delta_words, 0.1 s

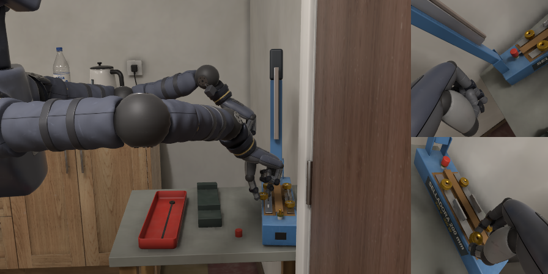R 131 426 1134, 4 100 2, 88 -5 47, 9, tips 15 29 124, 15 61 126, 7 45 63, -10 42 56, -22 42 51. L 102 373 1428, 0 100 0, -99 0 11, 0, tips 21 -44 80, 18 -47 124, 6 -43 74, -10 -40 66, -23 -38 59. Base. Camera 525, -1 24 97, 100 2 0

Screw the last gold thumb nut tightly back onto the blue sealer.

R right 13 up 2 away 1 ccw 5 tipright 1 close 9t501514496i502486496m500500500r500500500l501500501 L left 1t500500500i500500500m500500500r501500500l500500500 B500500500
